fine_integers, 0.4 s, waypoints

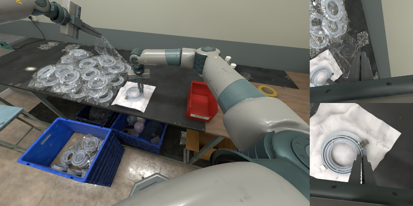R 701 -150 954, 5 -1 -100, -27 -96 0, 4. L 866 11 1283, 51 -60 -61, 40 -47 79, 2. Camera 130 -28 1504, 60 -24 -77, -37 -93 0
70080,-15009,95441,31071,-4331,821,432,86573,1118,128336,21208,7746,3791,158

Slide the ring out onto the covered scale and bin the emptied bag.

70079,-15013,95441,31087,-4376,851,1632,86547,1114,128359,21208,7756,3787,0
